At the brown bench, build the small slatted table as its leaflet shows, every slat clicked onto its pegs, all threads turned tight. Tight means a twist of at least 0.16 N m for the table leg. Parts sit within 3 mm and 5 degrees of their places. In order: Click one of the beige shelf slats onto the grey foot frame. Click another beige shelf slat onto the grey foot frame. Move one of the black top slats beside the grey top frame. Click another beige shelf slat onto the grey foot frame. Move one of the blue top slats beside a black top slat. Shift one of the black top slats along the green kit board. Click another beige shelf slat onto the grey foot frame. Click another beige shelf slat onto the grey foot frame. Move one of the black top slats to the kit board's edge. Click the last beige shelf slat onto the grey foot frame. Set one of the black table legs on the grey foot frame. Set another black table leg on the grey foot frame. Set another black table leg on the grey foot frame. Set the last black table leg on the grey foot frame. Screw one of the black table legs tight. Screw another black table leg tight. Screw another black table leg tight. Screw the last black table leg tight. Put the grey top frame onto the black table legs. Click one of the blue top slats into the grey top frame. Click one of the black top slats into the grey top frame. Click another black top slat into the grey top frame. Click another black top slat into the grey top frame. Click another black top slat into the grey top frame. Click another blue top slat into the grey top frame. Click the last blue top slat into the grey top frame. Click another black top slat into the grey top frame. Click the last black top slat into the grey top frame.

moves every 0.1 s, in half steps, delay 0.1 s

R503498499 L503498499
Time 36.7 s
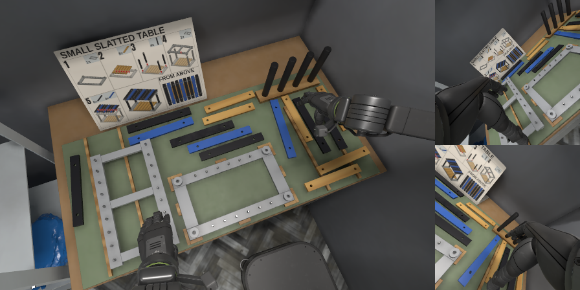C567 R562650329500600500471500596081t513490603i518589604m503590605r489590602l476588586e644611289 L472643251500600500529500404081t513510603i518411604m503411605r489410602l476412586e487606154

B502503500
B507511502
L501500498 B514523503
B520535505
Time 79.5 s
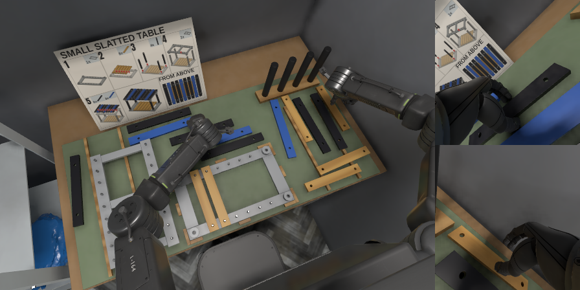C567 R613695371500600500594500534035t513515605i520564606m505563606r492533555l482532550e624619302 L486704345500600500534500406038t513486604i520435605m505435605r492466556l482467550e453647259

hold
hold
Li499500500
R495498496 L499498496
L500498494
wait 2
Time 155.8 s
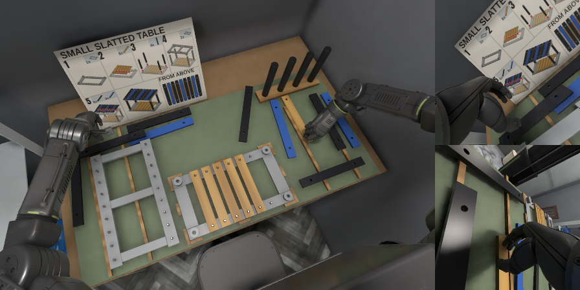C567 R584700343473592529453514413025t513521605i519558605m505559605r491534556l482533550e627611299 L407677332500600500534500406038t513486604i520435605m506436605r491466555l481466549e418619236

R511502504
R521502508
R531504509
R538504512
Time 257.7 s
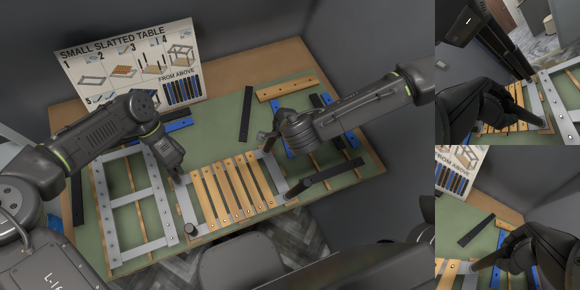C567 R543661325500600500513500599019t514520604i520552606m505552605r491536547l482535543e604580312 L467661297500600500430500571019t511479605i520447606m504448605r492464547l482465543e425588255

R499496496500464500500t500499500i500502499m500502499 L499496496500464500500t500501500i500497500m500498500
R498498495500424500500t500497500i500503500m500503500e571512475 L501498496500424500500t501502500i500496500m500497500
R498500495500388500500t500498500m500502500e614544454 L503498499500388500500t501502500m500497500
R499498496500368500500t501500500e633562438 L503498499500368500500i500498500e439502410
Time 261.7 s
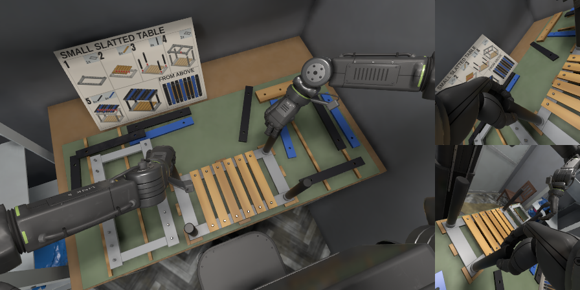C567 R542661324502600501416502446018t512521604i520551605m506552605r492534552l482534547e619587306 L467661298500600497491497400017t511476604i520446606m504447605r492466551l482467546e412582233

R503498499501592503500 L503498497503592497500e506470502
R503498499499588502500r500500498l500500498e529494479 L503498499503586499500t503479493i498515495m501510496r500499498l500499499e508490513
R501498496499588502500e526506482 L503498499503586499500
R501498496499590502500e526536482 L503498499501590498500
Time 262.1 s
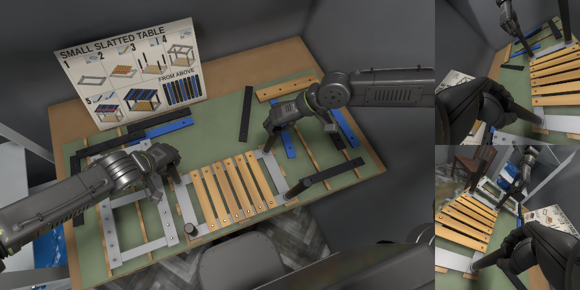C567 R542661325501600500400501501017t513522604i520552605m505552605r492534550l482534545e627586301 L467661298499600499437499422017t511476604i520446606m505446605r492466549l482466544e411580230

R501500496502598501500r500501499l500501499 L503498497501600498500
R503500499502614501500 L504498495501616496500m499510496r499499499l500499499
R503498499504630501500 L505498493501630496500e527548567
R502498501504640501500 L503498492501640496500e541534587
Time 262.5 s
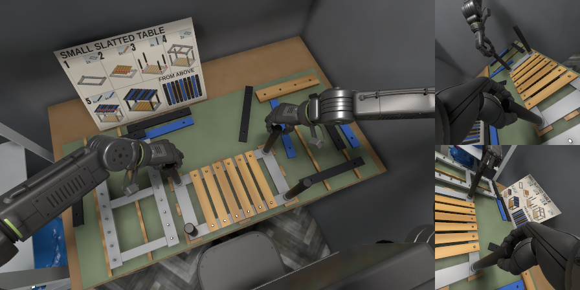C567 R542661325502600499415502553017t511522604i520552605m505553606r492534548l482535543e631592298 L467661298499600499406499466017t511476604i521446606m505447605r492465547l482465543e411589233

R503498499504640501500t504520494m499487494r500501499e423520555 L503498492501638498500e552516598
R499498496504630501500 L503498492501630498500
R499498496502618501500e354404568 L502498494500618500500t505478492r500499500e568472593
R501496496503584499500e371388551 L500498494500584500500e556462569
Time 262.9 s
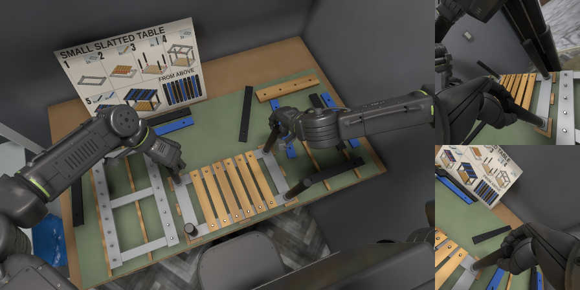C567 R542662325500600499477501597017t512522604i520552605m504552605r492535548l482535543e621595305 L467661298500600500409500542017t510477605i521447606m505447605r491465547l482464543e418593246

R504496499503548497500
Li498512496m500506497
hold
hold
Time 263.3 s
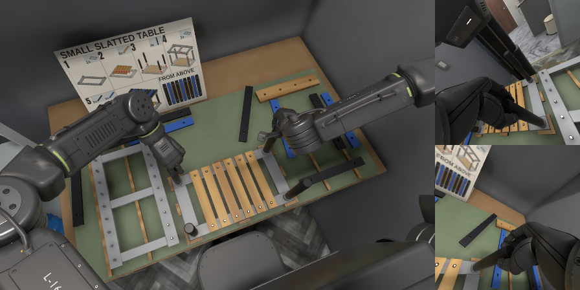C567 R542661325499600500513500599017t512522604i520552605m504552605r492535547l482535543e606582311 L467661297501600500430501572017t511478605i521448606m505448605r491464547l482464543e425588255

hold
hold
Rt503521493i498489496m501489495r499501499
R501496496
hold
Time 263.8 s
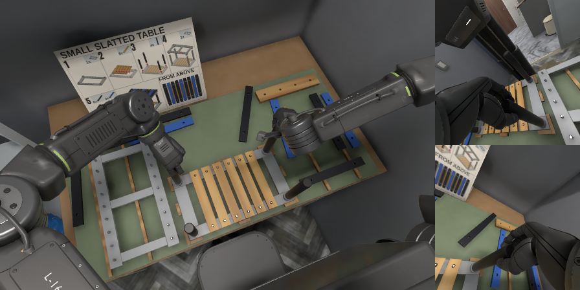C567 R543661325500600500513500599017t513522604i520552605m504551605r491536547l482535543e605581312 L467661298501600500431501572017t511478605i521448606m505448605r491464547l482464543e425588255

hold
R499494496503498499500t501512497i498494498m500494498e491490501 L499496496499498502500t502487497i498507498m500504499
R500492494503494499500t500501500i500499500m500499500e494484500 L499494496499494502500t500499500i500501500m500501500
R500492494503492499500t500499500i500501500m500501500e496484499 L499494496501492503500t500501500i500499500m500499500
R500494494500484500500t500499500i500501500m500501499e510488495 L499496496502484501500t500501500i500499500m500499500
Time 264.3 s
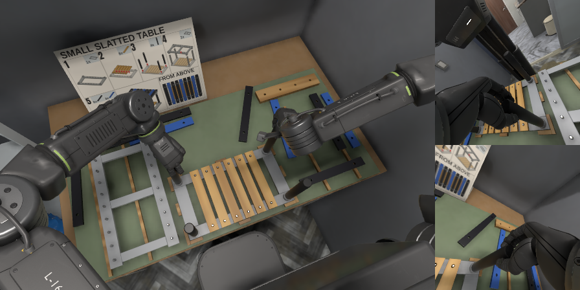C567 R543661325500600500512500599019t513521605i520552605m505552606r491536547l482535543e605580312 L467661298501600499430501571019t511479605i521447606m505448605r491464547l482464543e425588255

R499496496500450500500t500498500i500502500m500501499 L499498497502452501500t500501499i500498499m500498499
R497498497498408499500t500497499i500502499m500502499e587512466 L499498497500416500500t500502500i500497500m500497500e460494451
R498500495498378499500t500498500i500505500m500506500r500500501l500500501e623540449 L501500498500388500500t501503500i500496500m500496500e447504428
R499498496500364500500i499504500m500506500r500498505l500498504e627560438 L501498498500376500500t501501500i500496500r500500501l500500501
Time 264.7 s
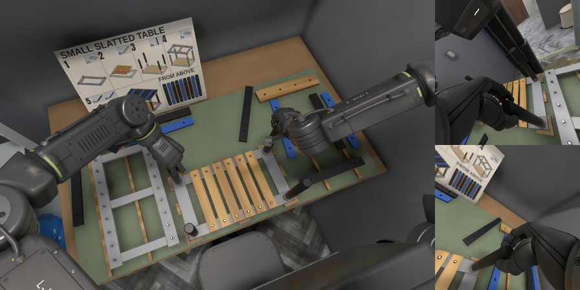C567 R542661325501600500489500599024t513519605i521555605m505555605r491536547l482535543e610579309 L467661297500600500416500554024t511481604i521445606m505445605r491464547l482464543e422588251

R501498496500362500500t500501500m500503500r500499504l500499503e607556441 L502498501500374500500t501499500i499497500r500503503l500502504
R503498497499362502500l501498503 L499498502500376500500t501498500i499499500r500502505l500501503e462490424
R501498498501374504500r501498503l501499503 L499498502500386500500t501498500m501499500r500501503l501502504e469490433
R497496503500390506500e501478498 L498498499501398498500r500500502l500500502
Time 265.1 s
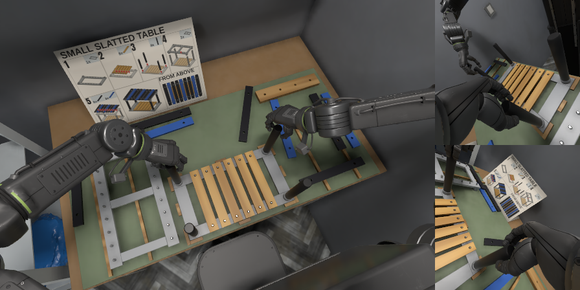C567 R543661324503600499422503563029t513518604i520559605m505560605r491535551l482533546e628587300 L467661298499600499401499487027t512481605i520441606m505442605r491466550l481466546e414586238

R496494505502402505500r500499503e496512505 L498498499503408499500r500500502e492464469
R497496501501406503500l500500501e497548509 L501498498503414499500l500500501e500462483
R501496498501404503500l500500501 L505498498500414500500r500500502e495496483
R502496494499400504500r500501501 L508496496498412499500r500500502l501500501e484538473
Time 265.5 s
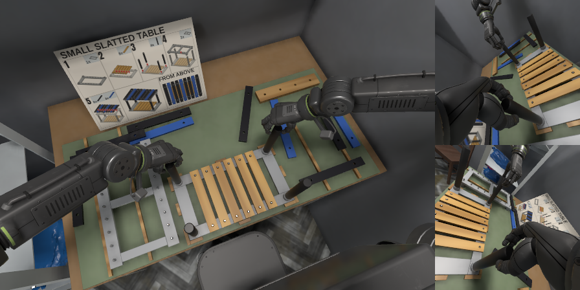C567 R542661324502600501400502508028t513519604i520559605m505560605r492533554l482532549e628586300 L466661298499600499423499436027t512480605i520441606m506441605r491466553l481466548e411581231

R500498494499388502500 L503498499500400500500
R498498493497374501500 L495496502502384501500r500500502l500500501
R498498495498364499500e408514554 L492496504504374501500r500500501
R499498496497360501500e391496554 L494496504506376500500e521532552
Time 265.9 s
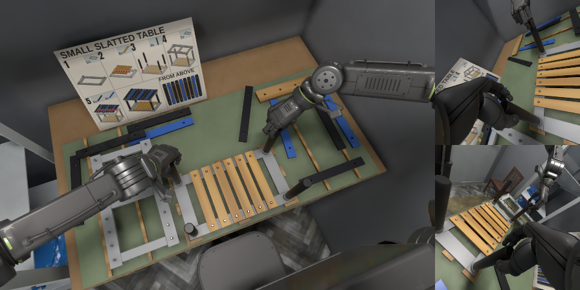C567 R543661324501600501414501449028t513519604i520559605m505560605r492534555l482532550e622593305 L467661297500600497467497406027t512480605i520441606m506441605r492466555l482466549e409589228

R501498498500358500500e375462551 L499496502506410500500
R501498496500366500500e365438543
R501496498501402498500e395438526
hold
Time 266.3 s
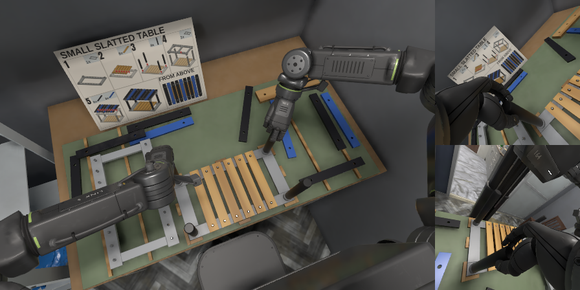C567 R542661324499600500476500403029t513518604i520559605m505560605r492534555l482532550e604589313 L467661298501600500522500403027t512481605i520441606m506441605r492466555l481466549e412593234

Rt499502500 Lt500499500
hold
Rt499503500
hold
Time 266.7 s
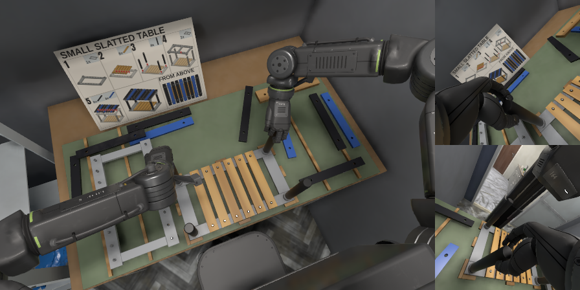C567 R542660324500600500499500400030t513518605i520559605m505560605r492534555l482532550e597584314 L467661298501600500524500403027t512480605i520441606m506441605r492466555l481466549e412593235

hold
hold
hold
L501498496
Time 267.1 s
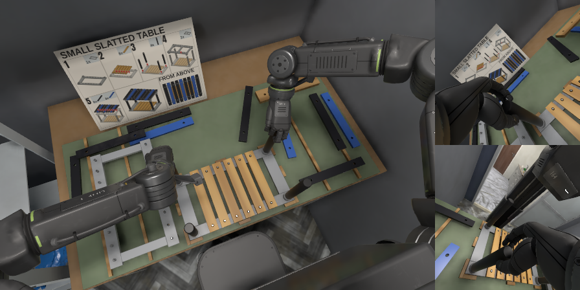C567 R542660324500600500499500400029t512519605i520559605m505560605r492534555l482532550e596584314 L467661298501600500524500403027t512480605i520441606m506441605r492466555l481466549e412593235

Rt501503500
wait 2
Rt501502499
hold
L501500498t500494500i500506500m500505500l501501501
L501502498499502502500
L503502499499504502500t500499500i500507500m500505500
L503502499499506502500i500502500m500506500
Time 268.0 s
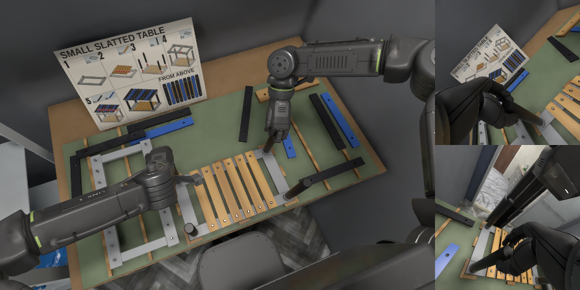C567 R542661324500600500499500400028t512519604i520559605m505560605r492534555l482532550e596584314 L467661298500600500524500403021t512478605i520445606m506445605r492466555l482467550e412593235

Rt501503500 L503502499500506500500t501490497i499505498m499503498l500500499
L501502496500506500500t502480494i499508497m499505497r500500498l500500498
L501500496500528500500t503474491i498510496m499508496
L503500497500564500500t502476492r500500497l501500498
